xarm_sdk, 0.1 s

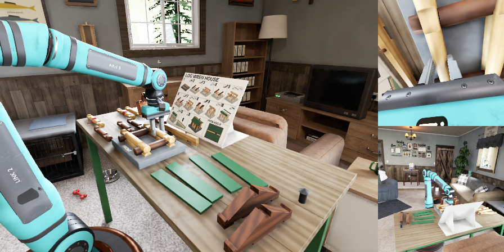R 484 101 62, 0 0 -100, -100 0 0, 28. Camera 77 -614 405, 59 72 -37, 77 -64 -2
arm.set_servo_cartesian([483.6, 101.2, 61.8, -179.8, 0.2, -90.1])
arm.set_gripper_position(217)

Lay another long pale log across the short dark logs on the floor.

arm.set_servo_cartesian([483.6, 101.2, 61.7, -179.9, 0.2, -90.1])
arm.set_gripper_position(326)
